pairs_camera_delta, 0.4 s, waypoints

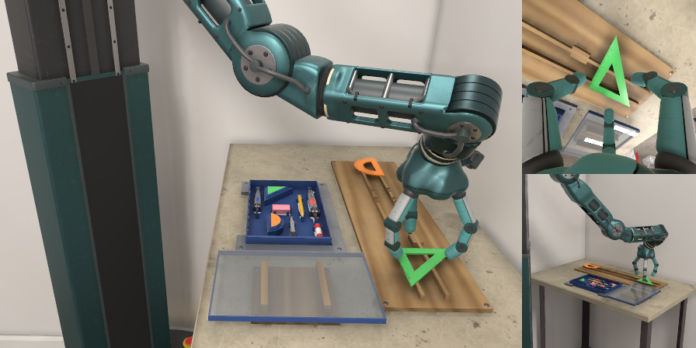R 246 104 710, -2 91 41, 0 41 -91, 77, tips 0 -48 152, 40 23 152, -40 23 152. Base. Camera 427, 2 -91 -41

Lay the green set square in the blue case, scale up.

position x=+0 y=+25 z=+10 rotation rx=+0.0 ry=+0.1 rz=+0.0 grip=-1 thumb thumb_x=+0 thumb_y=+2 thumb_z=+0 index index_x=+0 index_y=+0 index_z=+0 middle middle_x=+0 middle_y=+0 middle_z=+0
